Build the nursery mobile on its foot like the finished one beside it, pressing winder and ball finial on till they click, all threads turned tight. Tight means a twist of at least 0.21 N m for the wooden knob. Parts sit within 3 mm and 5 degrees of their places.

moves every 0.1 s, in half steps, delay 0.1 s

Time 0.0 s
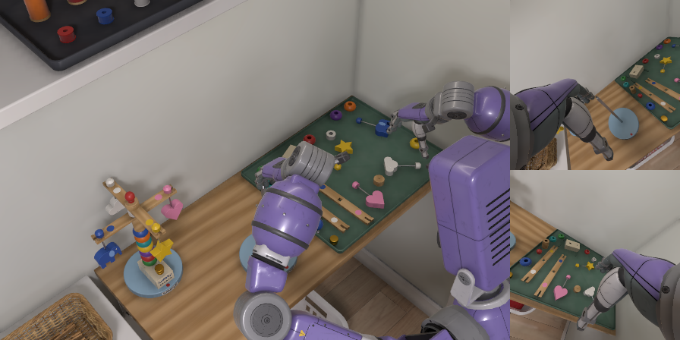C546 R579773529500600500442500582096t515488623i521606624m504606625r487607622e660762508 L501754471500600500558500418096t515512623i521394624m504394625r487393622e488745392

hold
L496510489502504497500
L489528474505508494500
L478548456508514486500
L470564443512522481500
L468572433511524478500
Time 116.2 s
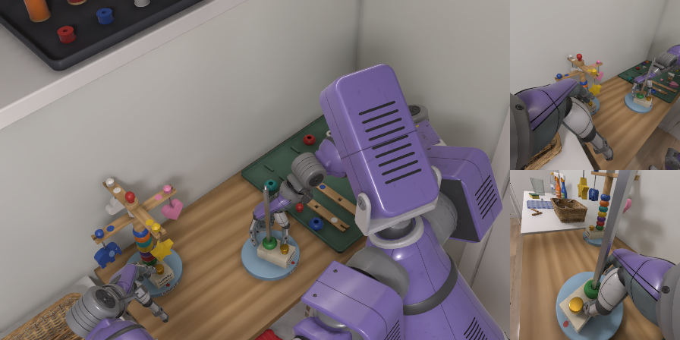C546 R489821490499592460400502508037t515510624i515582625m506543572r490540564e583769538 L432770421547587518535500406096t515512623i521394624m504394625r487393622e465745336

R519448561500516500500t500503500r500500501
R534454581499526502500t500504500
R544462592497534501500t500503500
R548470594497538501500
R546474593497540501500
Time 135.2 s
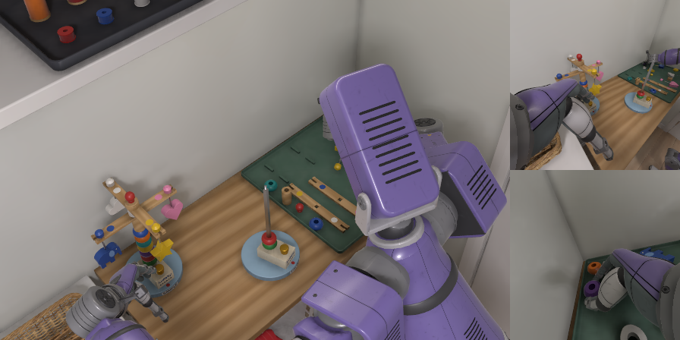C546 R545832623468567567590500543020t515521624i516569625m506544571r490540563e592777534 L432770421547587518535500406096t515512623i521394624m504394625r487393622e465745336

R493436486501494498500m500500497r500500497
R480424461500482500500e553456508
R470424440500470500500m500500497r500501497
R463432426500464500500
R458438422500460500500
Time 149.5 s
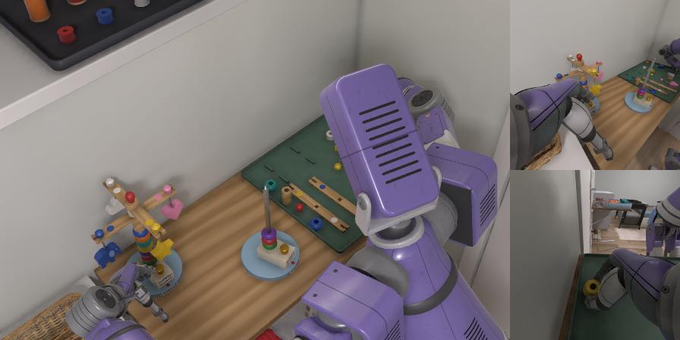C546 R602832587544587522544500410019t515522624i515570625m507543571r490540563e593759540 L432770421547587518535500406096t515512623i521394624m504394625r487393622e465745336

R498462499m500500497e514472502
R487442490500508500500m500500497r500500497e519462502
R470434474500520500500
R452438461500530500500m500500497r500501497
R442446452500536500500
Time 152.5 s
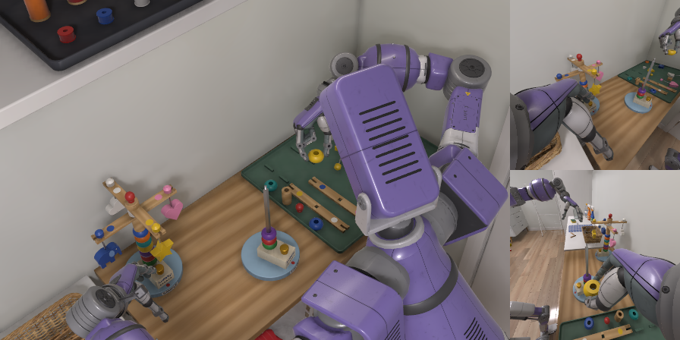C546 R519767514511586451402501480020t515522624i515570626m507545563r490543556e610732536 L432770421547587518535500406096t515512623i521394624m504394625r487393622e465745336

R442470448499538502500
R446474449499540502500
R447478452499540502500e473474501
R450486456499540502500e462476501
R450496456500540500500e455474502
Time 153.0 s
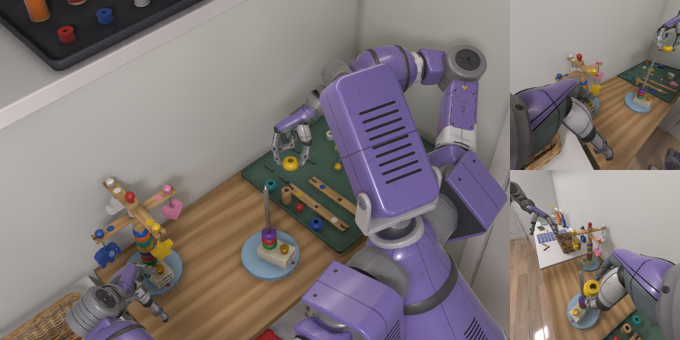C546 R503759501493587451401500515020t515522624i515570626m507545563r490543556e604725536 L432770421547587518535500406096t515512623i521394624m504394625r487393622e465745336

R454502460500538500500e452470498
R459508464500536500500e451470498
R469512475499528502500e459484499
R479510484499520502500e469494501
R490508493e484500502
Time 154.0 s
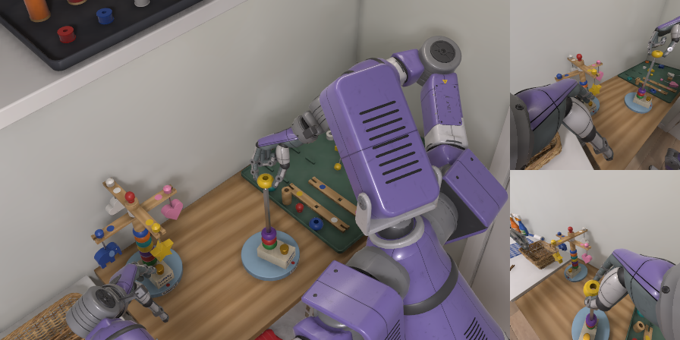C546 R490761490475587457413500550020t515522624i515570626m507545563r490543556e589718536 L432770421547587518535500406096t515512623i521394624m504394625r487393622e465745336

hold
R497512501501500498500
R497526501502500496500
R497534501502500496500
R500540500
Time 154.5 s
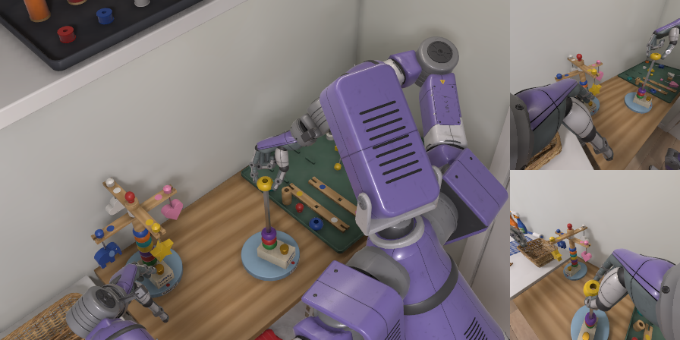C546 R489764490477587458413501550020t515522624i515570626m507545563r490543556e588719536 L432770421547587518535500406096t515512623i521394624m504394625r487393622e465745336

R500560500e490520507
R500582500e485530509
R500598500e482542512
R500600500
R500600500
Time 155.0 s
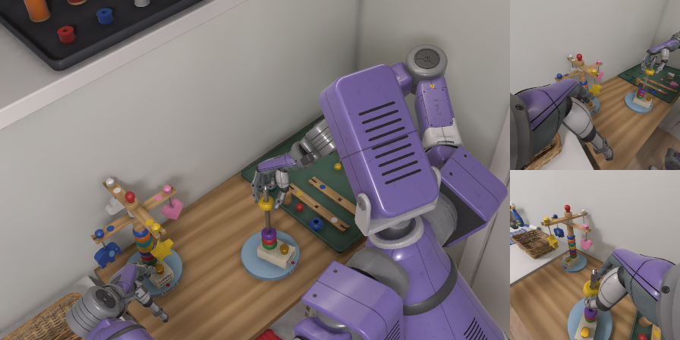C546 R489784490477588458413501549020t515522624i515570626m507545563r490543556e585726539 L432770421547587517535500406096t515512623i521394624m504394625r487393622e465746336

R501588498
R502574501
R500556500
R500538500e491520500
R500524500
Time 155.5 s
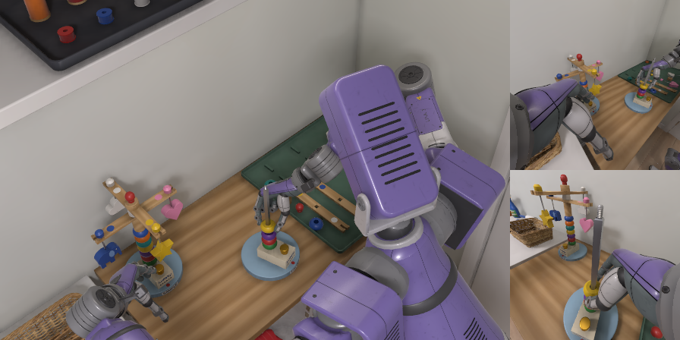C546 R489804490477588457413501549020t515522624i515570626m507545563r490543556e581740541 L432770421547587518535500406096t515512623i521394624m504394625r487393622e465746337

hold
R500504500
hold
hold
Rt500506499i501494499
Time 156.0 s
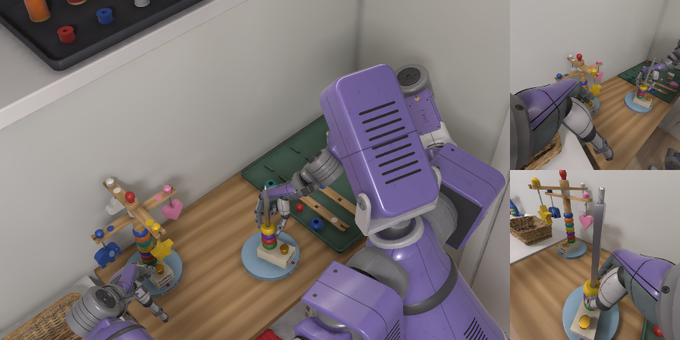C546 R489806490477588458413501550020t515522624i515569626m507545563r490543556e580741541 L432770421547587518535500406096t515512623i521394624m504394625r487393622e465745336

Rt500501500i500500501
Rt500499500i500501500
Rt500498500i500501500
Rt500498500i500502499
Rt500497500i500503500
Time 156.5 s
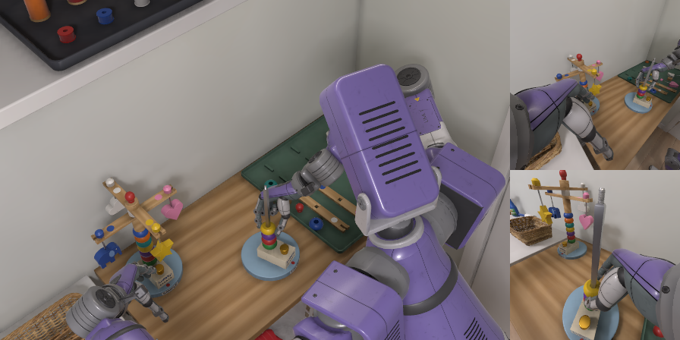C546 R489806490477588458413501550023t515520625i514571626m507545563r490543556e580741541 L432770421547587518535500406096t515512623i521394624m504394625r487393622e465745336

Rt500492500i500509500m500499504r500499504
Ri500509500m500499506r500499505
Rt500495500m500500506r500499505
Rt500499500m500500506r500499505
Ri501500500m499500505r500499505
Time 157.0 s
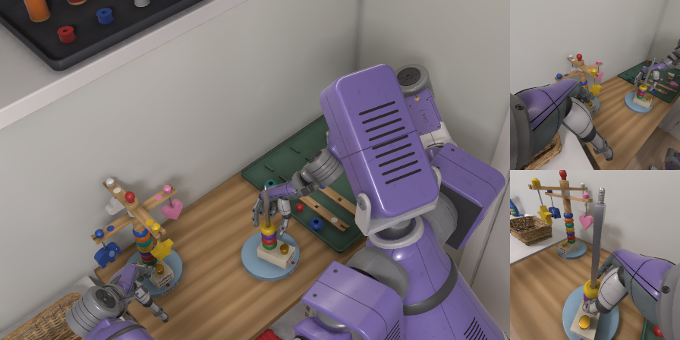C546 R489806490477588458413501550035t515513625i514581626m507544569r490541561e580741541 L432770421547587518535500406096t515512623i521394624m504394625r487393622e465745336

Rm499499504
R503490508
R510472522m500500501
R519468546500504500500
R526480575503510499500
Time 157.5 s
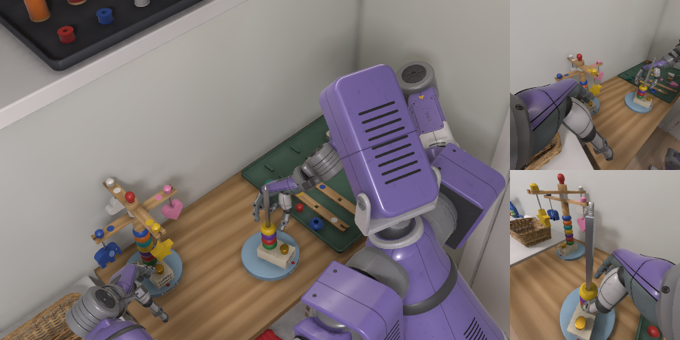C546 R491802493477588458413501550034t515513625i515581626m506543574r490540565e583739541 L432770421547587518535500406096t515512623i521394624m504394625r487393622e465745336

R527498596503514499500e566490495
R525514601503516497500
R521520604503518497500
R518516607503522497500
R514508605503524497500
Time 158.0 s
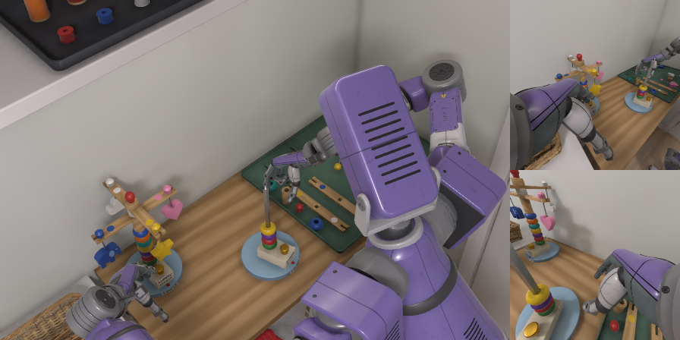C546 R497803519472589464421501562034t515513625i515581626m506544574r490540566e599738540 L432770421547587518535500406096t515512623i521394624m504394625r487393622e465746337

R508498604503526497500
R499498605506526496500
R488512595506526496500
R484534574503522497500
R486556555503514499500
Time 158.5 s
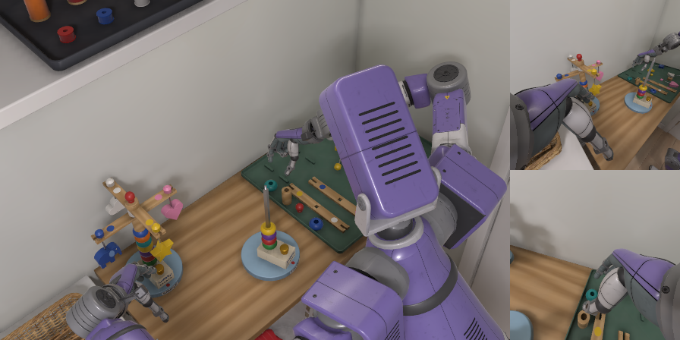C546 R498805543468591473435500576034t515513625i515581626m506544574r490540566e601739539 L432770421547587518535500406096t515512623i521394624m504394625r487393622e465746337

R492562533503506499500
R495554520
R496542514500502500500
R497526507
R497514503
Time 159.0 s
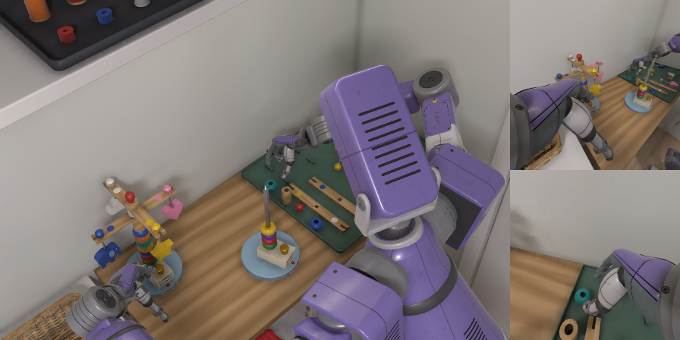C546 R495819553467591475441501581034t515513625i515581626m506544574r490540566e595745541 L432770421547587518535500406096t515512623i521394624m504394625r487393622e465746337

hold
hold
R502500501
hold
hold
hold
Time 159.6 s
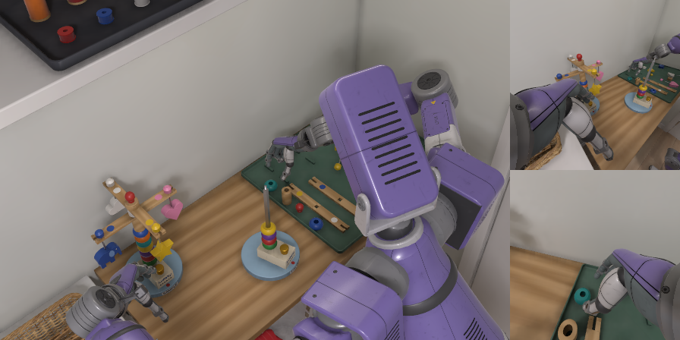C546 R495820553467591476441500581034t515513625i515581626m506544574r490540566e594746541 L432770421547587518535500406096t515512623i521394624m504394625r487393622e465746337

R487520490
R477538483502502501500
R479548484
R487546490
R495536496
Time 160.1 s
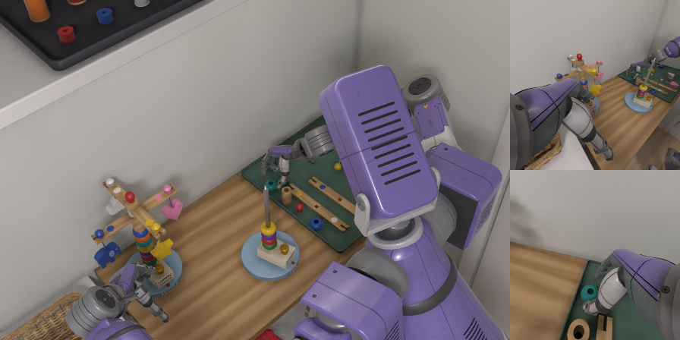C546 R492826551467591477442500581034t515513625i515581626m506544574r490540566e590750541 L432770421547587518535500406096t515512623i521394624m504394625r487393622e465746337

R498522499
R500510500
hold
hold
Rt500502500i500497500
Rt500505500i500495500
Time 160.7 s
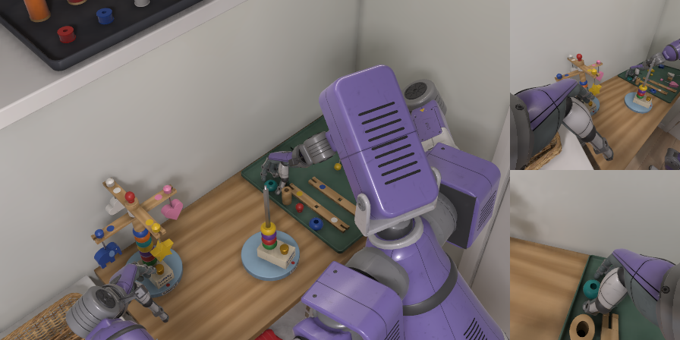C546 R491832550467591477442500581034t515513625i515581626m506544574r490540566e588753541 L432770421547587518535500406096t515512623i521394624m504394625r487393622e465746337

hold
Rt500505500i500495500
Rt500504500i500494500
Rt500504500i500494500
Rt500505500i500494500
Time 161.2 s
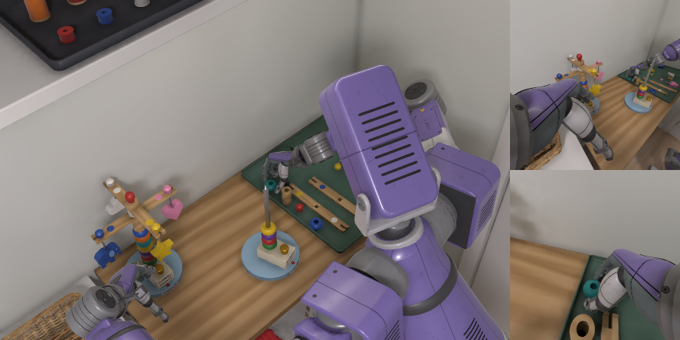C546 R491832550467591477442500581024t515519625i516573626m506544574r490540566e588753541 L432770421547587518535500406096t515512623i521394624m504394625r487393622e465746337

Rt499505500i499494500
Rt500503499i500496499
Rt500508498i501492498m500500498r500500498
Rt501512497i502488496m500500497r500500497
Ri501489497m500500497
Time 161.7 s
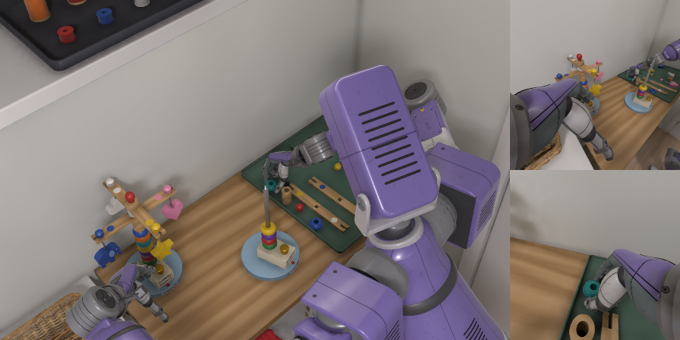C546 R491832550467591477442500581021t515520624i515570625m506544573r490541564e588753541 L432770421547587518535500406096t515512623i521394624m504394625r487393622e465746337

R500496500t501513498i501489498m500500497r500500497
R500476500t500509499i500492499m500500497r500500497e500478500
R499450497500498500500t500505499i500495499m500500497e506462501
R498422484500494500500t501506499i501493499m500500497r500501498
R498414466501488498500t501505499i501494499
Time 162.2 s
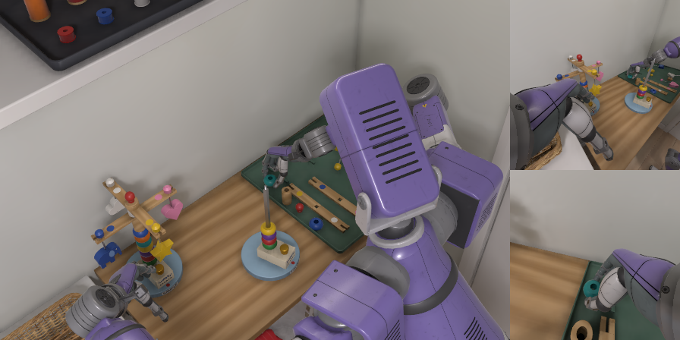C546 R491826550466591477441499581021t515521624i515570626m506544568r490541560e589749541 L432770421546587518535500406096t515512623i521394624m504394625r487393622e465745336

R493404453500484500500t501507499
R491406446498480499500t501508499i501493498m500500499r500501499
R491410441498478499500t501509499i501491498m500501498e511456496
R489408440500476500500t501510499i501490498r500501498e502452495
R491410441500478500500t501511498i501489498m500501498
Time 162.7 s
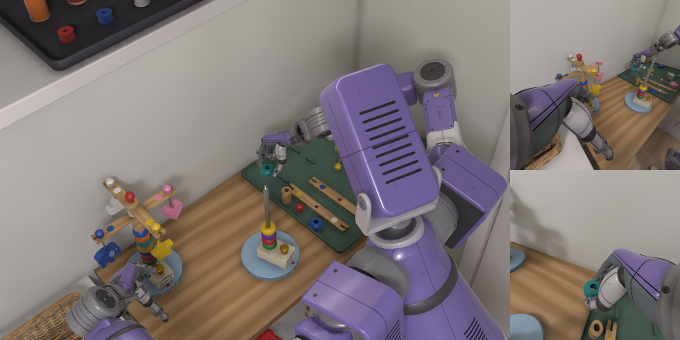C546 R489800536471591471429500570021t515520624i515569625m506544565r490542558e593738540 L432770421547587518535500406096t515512623i521394624m504394625r487393622e465745336

R492408439500478500500t501513498i501488498m500500498r500501498
R492412439498478499500
R489408440498478499500t501510498i502490498
R490410439498478499500t501511498i502489497e489458491
R493414433500476500500t500508499i501492498e485456489
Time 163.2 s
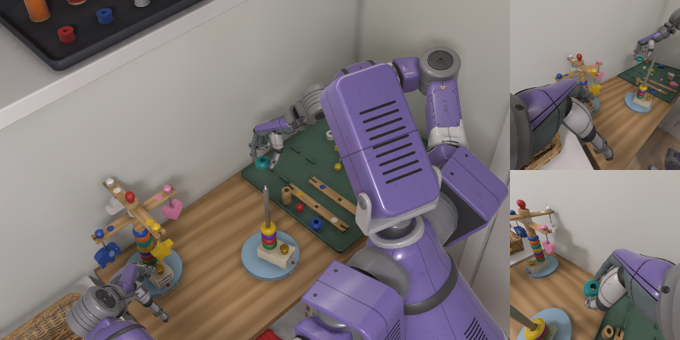C546 R487779522477591467417500556021t515521624i515569626m506545563r490543556e593728539 L432770421547587518535500406096t515512623i521394624m504394625r487393622e465745336

R496422426500474500500t500507499i500494499e483464490
R500434421500474500500t500506499m500500501r500499501e482472492
R505458421498474499500t501508499i501493499m500500502e484476493
R508476423498476499500t501506499i501494499
R509496436498482499500t501508499i501492499
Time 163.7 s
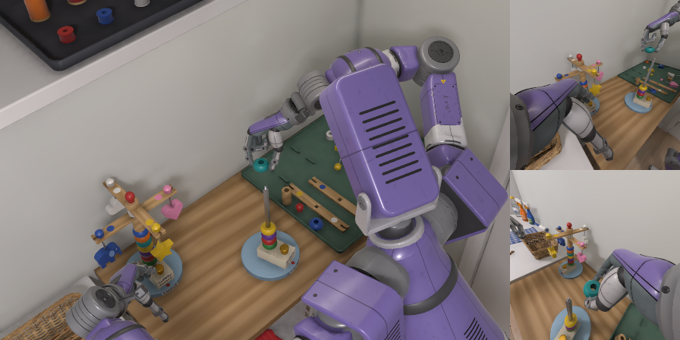C546 R487760500486591462406500534021t515520625i515570626m506545564r490543557e589719536 L432770421547587518535500406096t515512623i521394624m504394625r487393622e465745336

R509506449500486500500t501506499i501494499m500500501r500500501
R508508468499490502500r500499502
R506506483m500500501
R503504493498498499500m500500501
R502502496
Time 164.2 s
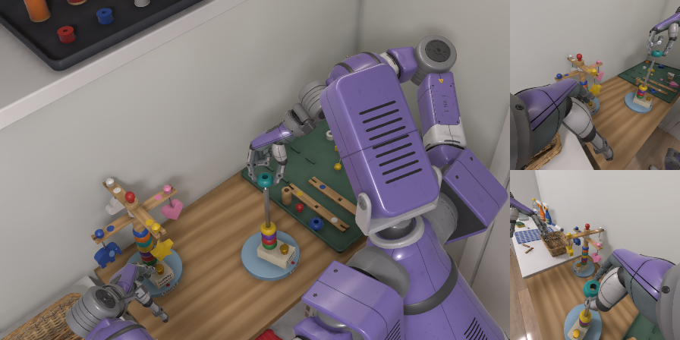C546 R489761491489591461403500525022t515520624i515570626m506544566r490542559e587717536 L432770421547587518535500406096t515512623i521394624m504394625r487393622e465745336

R498500499500498500500
hold
R500500500
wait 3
R500512500503500499500
R498524499503500497500
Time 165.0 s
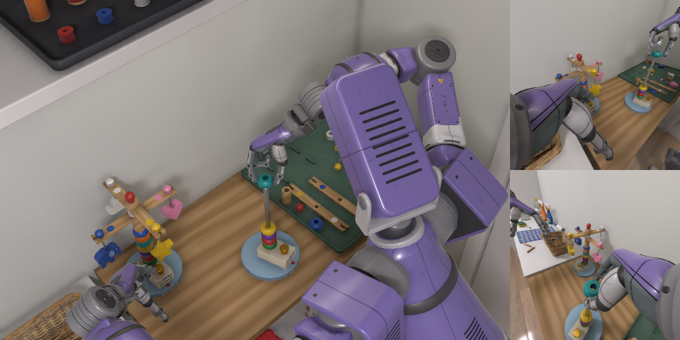C546 R489761490490591460403500524022t515520624i515570626m506544566r490541559e586718536 L432770421547587518535500406096t515512623i521394624m504394625r487393622e465745336

R498532499503500497500
R500536500
R500552500e494512504
R500570500e490520507
R500586500e485530509
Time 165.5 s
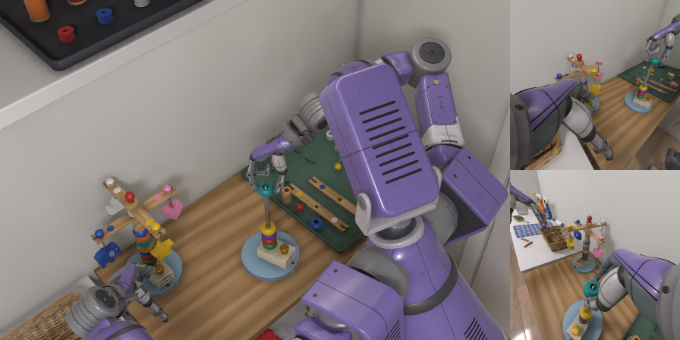C546 R489770490491592462403501524022t515520624i515570626m506544566r490541559e585720537 L432770421547587518535500406096t515512623i521394624m504394625r487393622e465745336

R500594500
R502592501
R500576500
R500564500
R500548500
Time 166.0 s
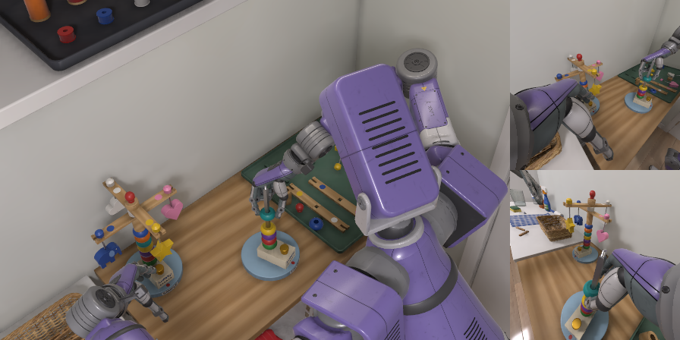C546 R489793490492592462403501524021t515520624i515570626m506544566r490541559e581730539 L432770421547587518535500406096t515512623i521394624m504394625r487393622e465745336

R500534500e491516500
R500520500t501506499e496506500 Le500500500
R500510500
hold
hold
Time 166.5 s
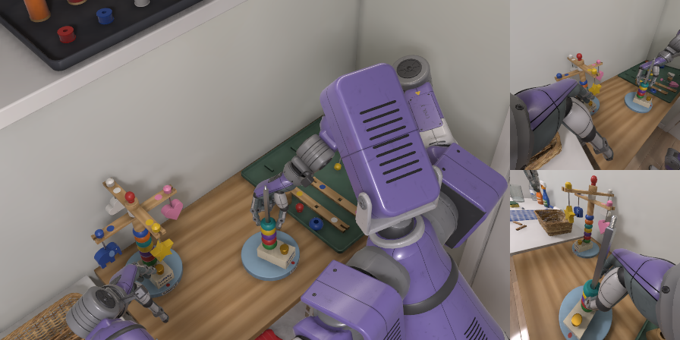C546 R489802490492592462403501524020t515521624i515569626m506544566r490541559e579734540 L432771421547587517535500406096t515512623i521394624m504394625r487393622e465745337

hold
Rt501503500i500496499
Rt500501500i500499500
Rt500499500i500501500
Rt500499500i500502500
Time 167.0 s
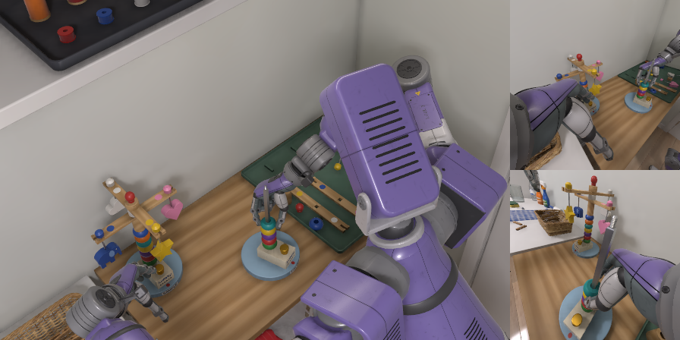C546 R489801490491592462403501524021t516521624i515569626m506544566r490541559e579734540 L432770421547587518535500406096t515512623i521394624m504394625r487393622e465745336

Rt500498500i500502500
Rt500498500i500502500
Rt500495500i500507500m500500501r500500501
Rt500495500i500507500m500499504r500499504
Rt500497500m500499505r500499505
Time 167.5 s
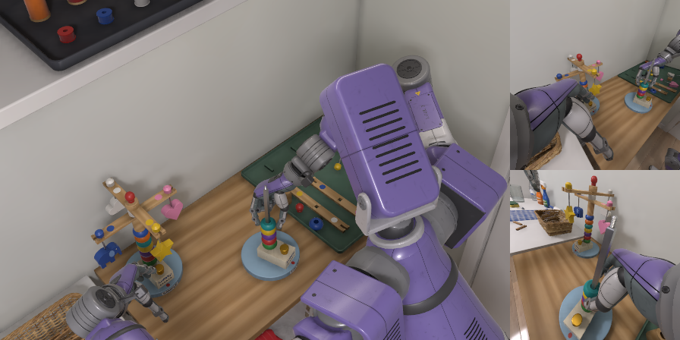C546 R489801490491592462403501524026t515518624i515574626m506544566r490541559e579734540 L432770421547587518535500406096t515512623i521394624m504394625r487393622e465745336

Rm500500505r500499505
R501496503m500500504
R504478515500502500500r500500502
R509462528500506500500
R520464548497516501500m500500501
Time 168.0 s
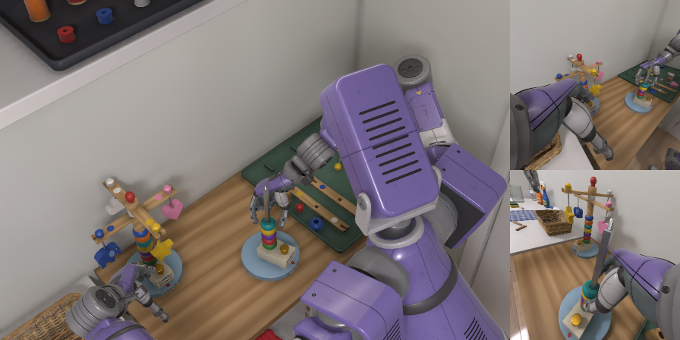C546 R490799491491592462403501525031t515515624i515579626m506544573r490540565e580733540 L432770421547587518535500406096t515512623i521394624m504394625r487393622e465745336

R530480564497526501500
R536498571497534501500e571512499
R537510569497538501500e563516496
R537516565497538501500
R537516565497538501500
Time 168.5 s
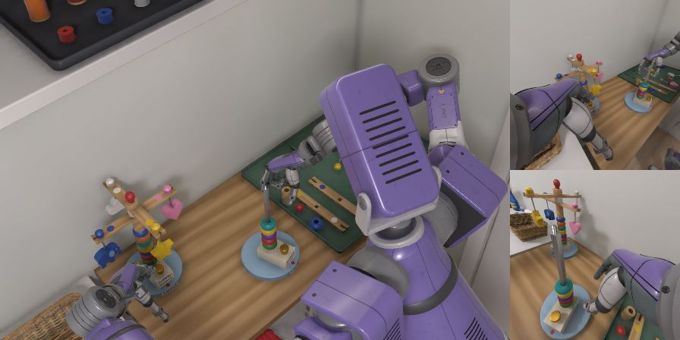C546 R496795505483591463410501544031t515515624i515579626m506544574r490540566e596734539 L432770421547587518535500406096t515512623i521394624m504394625r487393622e465746336

R537516565497538503500
R536516567497538503500
R536516567499538502500
R535514564499538502500
R537514565498538504500
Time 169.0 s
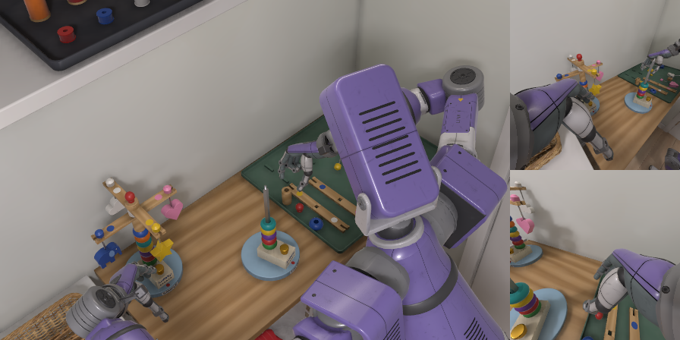C546 R506799524468590470433501574031t515515624i515579626m506544574r490540566e611741537 L432770421547587518535500406096t515512623i521394624m504394625r487393622e465746336

R539516566498538504500
R537516565498538504500
R535516564498538504500
R535514564499538502500
R536514562499538502500
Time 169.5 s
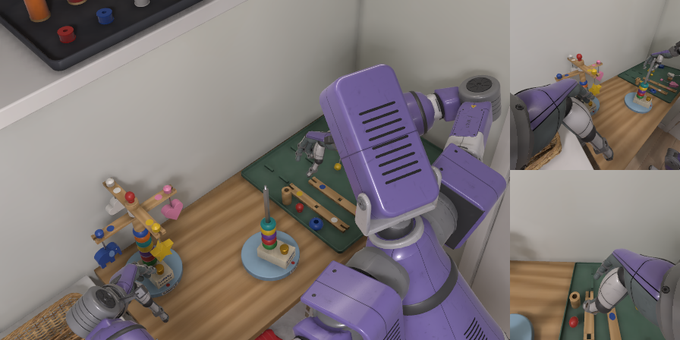C546 R515803540457588480460501592031t515515624i515579626m506544574r490540566e620746533 L432770421547587518535500406096t515512623i521394624m504394625r487393622e465746336

R535516564500538504500
R535516564500538504500e508500497
R535514564501538503500e503496499
R534514561501538503500
R534518561501538503500
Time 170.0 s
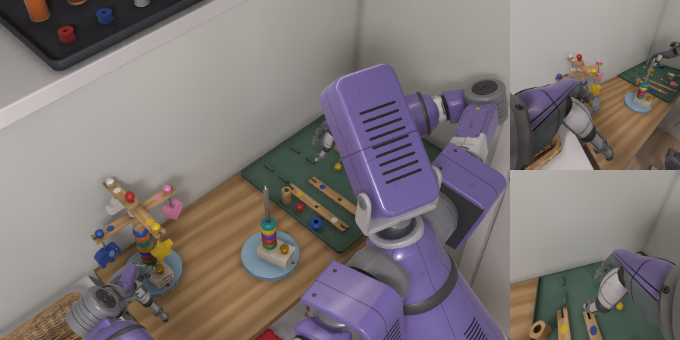C546 R525807559449586498497500600031t515515624i515579626m506544574r490540566e623747531 L432770421547587518535500406096t515512623i521394624m504394625r487393622e465745336

R535516564501538503500
R533514563500536504500
R533516563500538504500
R534514561503538503500
R533514563504540502500
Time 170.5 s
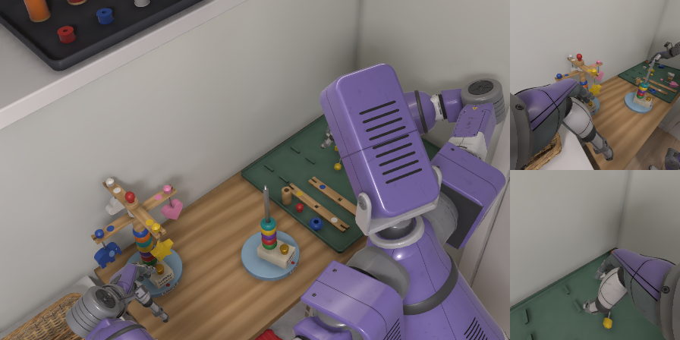C546 R534811577449584515530501595031t515515624i515579626m506544574r490540566e621747532 L432770421547587518535500406096t515512623i521394624m504394625r487393622e465745336

R531514562503538503500
R532516565501538503500
R534516566503538503500
R533514563504538502500
R533514563504538502500
